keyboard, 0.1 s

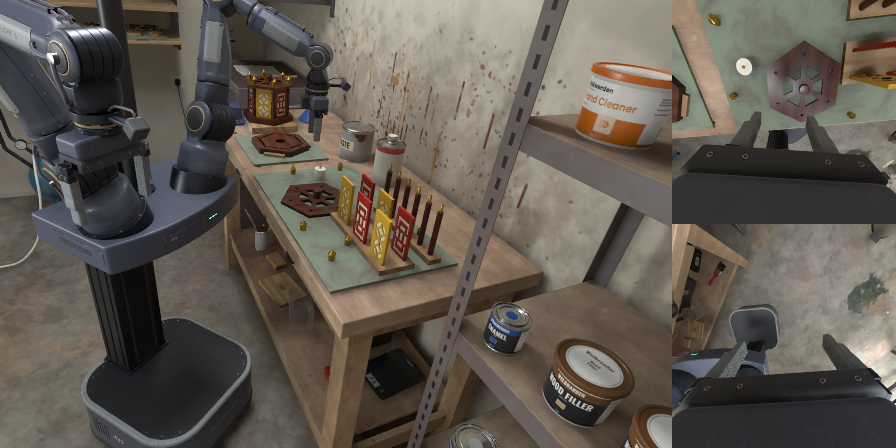R -322 360 614, 0 100 0, -46 0 -89, 110. L -23 449 1283, 0 100 0, 24 0 -97, 64. Base. Camera 1546, 5 51 86, 100 -10 0

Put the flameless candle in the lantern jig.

L> d5 f12 w20 q3
